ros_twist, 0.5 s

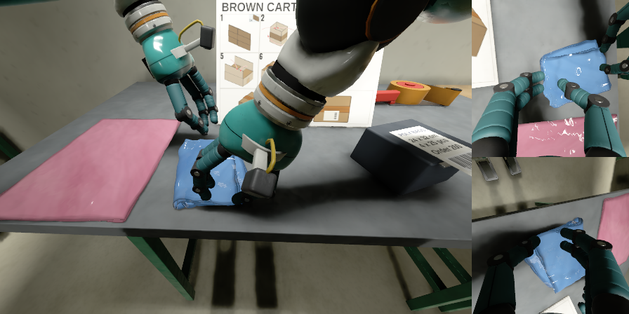R 352 -12 30, 10 39 -91, 23 89 41, 31, tips 0 -25 145, 12 24 147, -12 23 147. L 488 13 77, -12 -38 -92, -96 28 2, 20, tips 0 20 145, 12 -17 147, -12 -17 147. Base. Head -7 40. Camera 192 -11 235, 76 -9 -65, -12 -99 0

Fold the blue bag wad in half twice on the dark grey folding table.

right_twist: {linear: {x: 0.005, y: -0.006, z: 0.034}, angular: {x: 0.00, y: 0.00, z: 0.00}}
right_gripper: {position: 0.031}
right_thumb: {thumb_x: 0.000, thumb_y: 0.000, thumb_z: 0.000}
right_index: {index_x: 0.000, index_y: 0.000, index_z: 0.000}
right_middle: {middle_x: 0.000, middle_y: 0.000, middle_z: 0.000}
left_twist: {linear: {x: -0.005, y: -0.040, z: -0.018}, angular: {x: 0.34, y: -0.08, z: 0.25}}
left_gripper: {position: 0.032}
left_thumb: {thumb_x: 0.000, thumb_y: -0.001, thumb_z: -0.002}
left_index: {index_x: 0.000, index_y: 0.000, index_z: 0.000}
left_middle: {middle_x: 0.000, middle_y: 0.000, middle_z: 0.000}
cmd_vel: {linear: {x: 0.000, y: 0.000}, angular: {z: 0.000}}
head: {pan: 0.00, tilt: 0.00}
